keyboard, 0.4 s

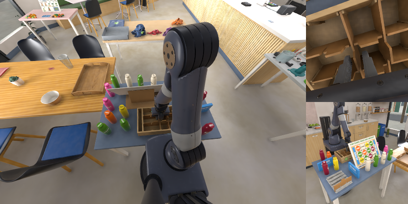R 47 681 304, 0 100 0, 100 0 9, 24. Base. Head -6 57. Camera 1602, 0 84 54, 100 0 0

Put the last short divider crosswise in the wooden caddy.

> d1 r35 w1
